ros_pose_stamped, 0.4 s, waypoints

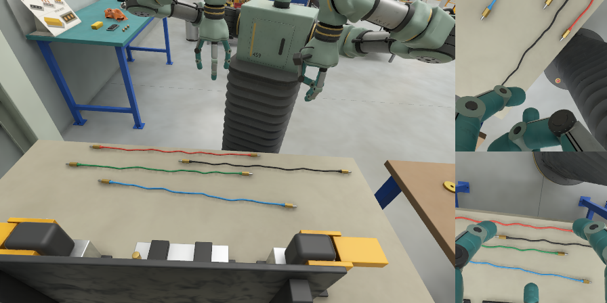R 363 -121 1168, 0 0 -100, 0 100 0, 91, tips 0 -49 154, 48 28 152, -48 28 152. L 405 198 1180, 0 0 -100, 0 -100 0, 23, tips 0 -28 102, 13 -8 146, -13 -8 146. Base. Camera 1034 200 1484, -68 -24 -69, -40 91 7
right_pose: {position: {x: 0.3632, y: -0.1214, z: 1.1682}, orientation: {x: -0.001, y: -1.000, z: 0.000, w: 0.001}}
right_gripper: {position: 0.0906}
right_thumb: {thumb_x: 0.0000, thumb_y: -0.0485, thumb_z: 0.1535}
right_index: {index_x: 0.0482, index_y: 0.0280, index_z: 0.1517}
right_middle: {middle_x: -0.0481, middle_y: 0.0280, middle_z: 0.1517}
left_pose: {position: {x: 0.4053, y: 0.1983, z: 1.1799}, orientation: {x: 1.000, y: 0.001, z: -0.001, w: 0.000}}
left_gripper: {position: 0.0231}
left_thumb: {thumb_x: 0.0000, thumb_y: -0.0282, thumb_z: 0.1022}
left_index: {index_x: 0.0131, index_y: -0.0077, index_z: 0.1464}
left_middle: {middle_x: -0.0131, middle_y: -0.0077, middle_z: 0.1464}
base: {forward: 0.0000, left: 0.0000, turn_left: 0.000}

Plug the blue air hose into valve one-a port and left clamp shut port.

right_pose: {position: {x: 0.3632, y: -0.1215, z: 1.1682}, orientation: {x: -0.001, y: -1.000, z: 0.000, w: 0.001}}
right_gripper: {position: 0.0158}
right_thumb: {thumb_x: 0.0000, thumb_y: 0.0107, thumb_z: 0.1278}
right_index: {index_x: 0.0158, index_y: 0.0091, index_z: 0.1472}
right_middle: {middle_x: -0.0158, middle_y: 0.0091, middle_z: 0.1472}
left_pose: {position: {x: 0.4053, y: 0.1983, z: 1.1798}, orientation: {x: 1.000, y: 0.001, z: 0.000, w: 0.000}}
left_gripper: {position: 0.0233}
left_thumb: {thumb_x: 0.0000, thumb_y: -0.0283, thumb_z: 0.1017}
left_index: {index_x: 0.0135, index_y: -0.0080, index_z: 0.1471}
left_middle: {middle_x: -0.0135, middle_y: -0.0080, middle_z: 0.1471}
